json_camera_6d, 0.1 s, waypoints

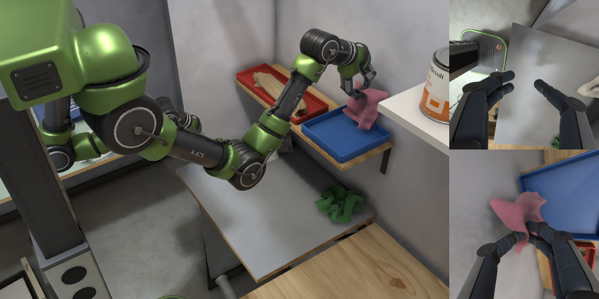R 378 -163 1183, 41 55 73, -82 57 3, 0, tips 0 -7 146, 12 10 147, -12 8 146. L -106 16 1510, 11 74 66, 78 -48 41, 32, tips 0 25 145, 12 -23 146, -12 -24 147. Base. Camera 1997, -7 -76 -64
{"right": {"position": [0.378, -0.163, 1.183], "rotation": [0.397, 0.612, -0.684, -0.821, 0.570, 0.034], "gripper": 0.000, "thumb": [0.000, -0.007, 0.146], "index": [0.012, 0.010, 0.147], "middle": [-0.012, 0.008, 0.146]}, "left": {"position": [-0.106, 0.016, 1.510], "rotation": [-0.622, -0.467, 0.629, 0.775, -0.478, 0.412], "gripper": 0.032, "thumb": [0.000, 0.025, 0.145], "index": [0.012, -0.023, 0.146], "middle": [-0.012, -0.024, 0.147]}, "base": [0.000, 0.000, 0.000]}

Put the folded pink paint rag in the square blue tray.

{"right": {"position": [0.376, -0.159, 1.187], "rotation": [0.397, 0.613, -0.683, -0.823, 0.568, 0.031], "gripper": 0.001, "thumb": [0.000, 0.015, 0.133], "index": [0.012, -0.008, 0.138], "middle": [-0.012, -0.009, 0.138]}, "left": {"position": [-0.107, 0.015, 1.511], "rotation": [-0.609, -0.475, 0.635, 0.785, -0.471, 0.402], "gripper": 0.032, "thumb": [0.000, 0.025, 0.145], "index": [0.012, -0.024, 0.146], "middle": [-0.012, -0.024, 0.147]}, "base": [0.000, 0.000, 0.000]}
